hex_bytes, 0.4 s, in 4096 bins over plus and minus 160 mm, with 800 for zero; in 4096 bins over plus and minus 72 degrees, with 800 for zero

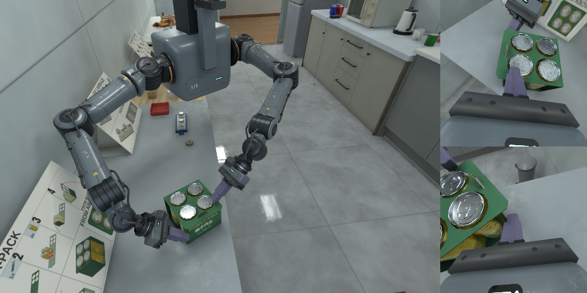R -133 720 420, 76 64 7, 8 0 -100, 0. L -30 653 528, -63 64 -44, -57 0 82, 0. Base. Camera 784, -2 63 77, 100 2 0

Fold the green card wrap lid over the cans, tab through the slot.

82886E7E5800800800F9285C810773800800800FCC800800800
